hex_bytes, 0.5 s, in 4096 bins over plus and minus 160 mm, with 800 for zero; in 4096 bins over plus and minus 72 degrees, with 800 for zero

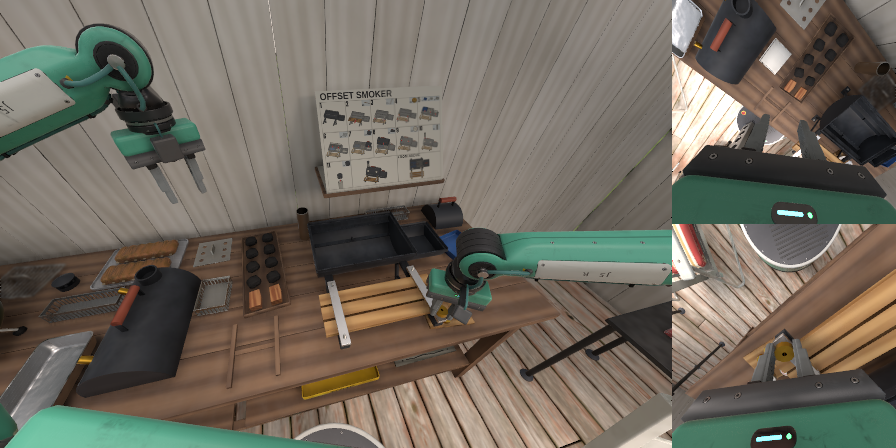R 253 510 265, -1 100 0, -95 -1 30, 26. L -291 239 371, 0 100 0, 72 1 69, 42. Base. Head 6 41. Camera 676, 0 66 75, 100 0 0

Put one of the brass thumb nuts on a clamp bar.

80280E830800800800FF78037FD8018008008009DF800800800800800
